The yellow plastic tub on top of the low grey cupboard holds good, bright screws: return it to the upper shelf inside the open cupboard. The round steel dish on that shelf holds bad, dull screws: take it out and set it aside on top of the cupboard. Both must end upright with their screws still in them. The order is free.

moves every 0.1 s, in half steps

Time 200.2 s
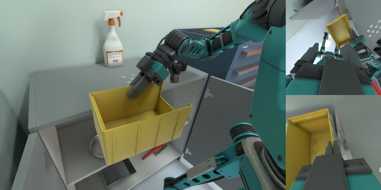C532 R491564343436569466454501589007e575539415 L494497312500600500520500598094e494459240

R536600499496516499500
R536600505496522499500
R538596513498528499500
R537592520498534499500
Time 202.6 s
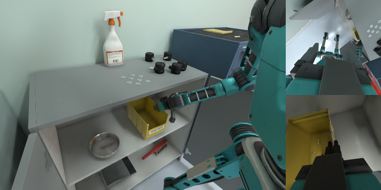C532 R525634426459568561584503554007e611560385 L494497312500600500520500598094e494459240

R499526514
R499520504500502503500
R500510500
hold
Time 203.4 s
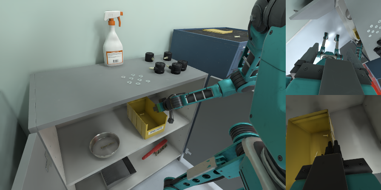C532 R524638428461569560585503552007e608562384 L494497312500600500520500598094e494459240

hold
R502506497
hold
hold
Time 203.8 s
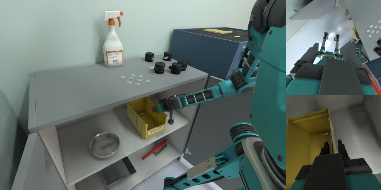C532 R525639428460568561585503552035e608562383 L494497312500600500520500598094e494459240

hold
hold
hold
R501498498
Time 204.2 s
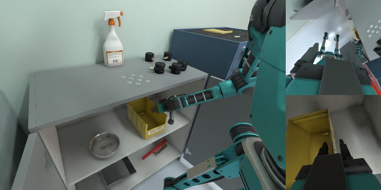C532 R525639428460568561585503552040e608562383 L494497312500600500520500598094e494459240

R510484487
R518468473
R521456458
R520448447502498501500e544480491
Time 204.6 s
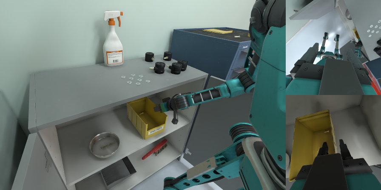C532 R529632421460568561585503552040e614560382 L494497312500600500520500598094e494459240

R506452442500498503500e531488488
R486464442501496506500e513502482
R457476440501494506500e488518476
R434482438500492507500e468528476
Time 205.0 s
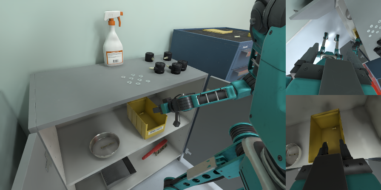C532 R523624407455566560583507556040e617560378 L494497312500600500520500598094e494459240

R420488440500490510500e454532475
R415492444500490510500e446534475
R412492447498492509500e441532476
R414494445496494509500e438528476
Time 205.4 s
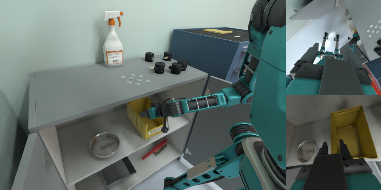C532 R504622395446563556579513561040e606567373 L494497312500600500520500598094e494459240

R415500444490492507500
R419510444486492505500
R425532446480490500500
R432554454476488495500
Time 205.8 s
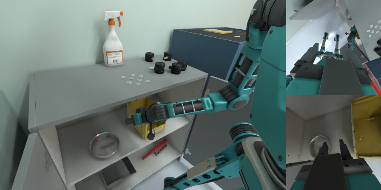C532 R486627383442568545574522564040e591572368 L494497312500600500520500598094e494459240

R443566470478488493500
R450570483480490493500
R462560494486492495500
R473542502
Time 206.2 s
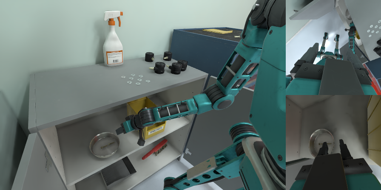C532 R476641380442575532571526565040e577572368 L494497312500600500520500598094e494459240

R488522503497498500500
hold
hold
hold
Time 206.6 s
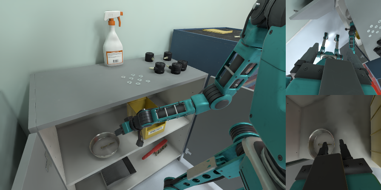C532 R475642380442575531571527566040e575572367 L494497312500600500520500598094e494459240

R490518503500500497500
R478536506
R472542507
R476544505
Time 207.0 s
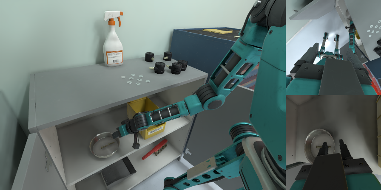C532 R471650381443576531571526566040e567572365 L494497312500600500520500598094e494459240

R483534502
R490522500
R494512501
hold
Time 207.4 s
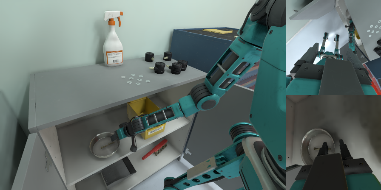C532 R468655382443576531571526566040e560570363 L494497312500600500520500598094e494459240

R500500500498500499500
R502500501498500499460
R502500501
hold
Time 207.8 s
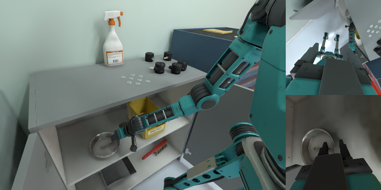C532 R469655382443576531571526565034e560570363 L494497312500600500520500598094e494459240

hold
hold
hold
hold
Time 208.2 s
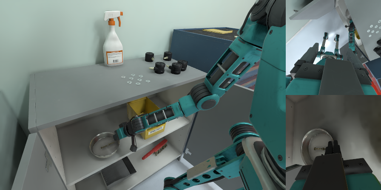C532 R469654382443576531571527565007e560570363 L494497312500600500520500598094e494459240

hold
R500498500
R502482497499500502500
R505466494496500505500e536506519
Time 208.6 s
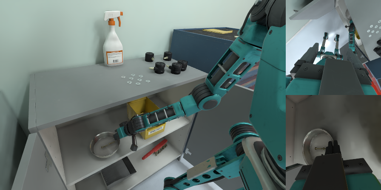C532 R469652381443576530571527565006e562571364 L493497312500600500520500598094e494459240

R503458492495500506500
R500460493495500506500
R502474494496500505500
hold
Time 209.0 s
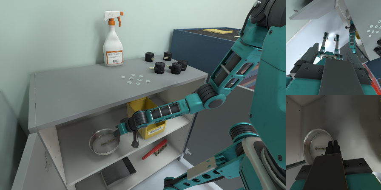C532 R470646380441575528570531564006e568572367 L494497312500600500520500598094e494459240

hold
hold
hold
R498498499498500503500
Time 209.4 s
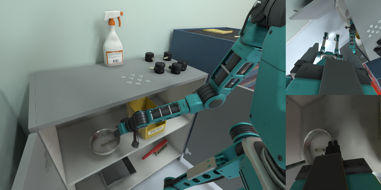C532 R470646380441575528570531564006e569572367 L494497312500600500520500598094e494459240

R503492490498498503500
R510480473499494502500
R517466450499490502500
R523456432499488502500
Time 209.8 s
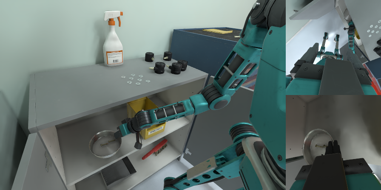C532 R473641372439575524566532568006e573572367 L494497312500600500520500598094e494459240

R526446422499486502500
R527440418498486503500e541504496
R526434422498486503500
R525428426499484502500
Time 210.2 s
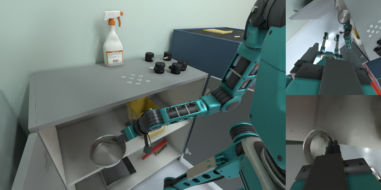C532 R479627354436575516558533575006e583573366 L494497312500600500520500598094e494459240

R523420432499484502500
R520412443499486502500
R518406453499486502500e507498508
R513402462499488502500e497498510
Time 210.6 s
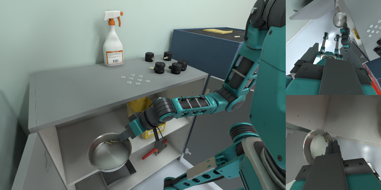C532 R484607342435575509549533581006e587573366 L494497312500600500520500598094e494459240

R509400472499490502500e488498506
R506396479499490502500e479500502
R504394485500492503500e468502499
R503394490499496502500e458502493
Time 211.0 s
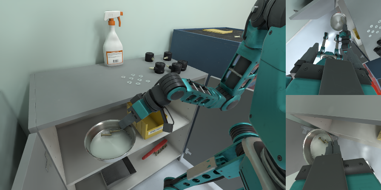C532 R485585338434575505543533584006e582573367 L494497312500600500520500598094e494459240

R496394495e444500488
R492394501
R484406511499506502500
R476428525500510503500
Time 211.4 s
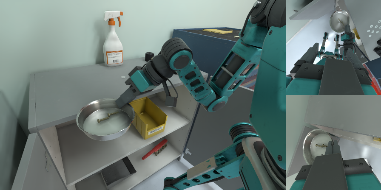C532 R483564339434575506545533583006e568572364 L494497312500600500520500598094e494459240

R465450544499514502500
R452470564499518502500
R446484579499522502500
R446490589499524502500
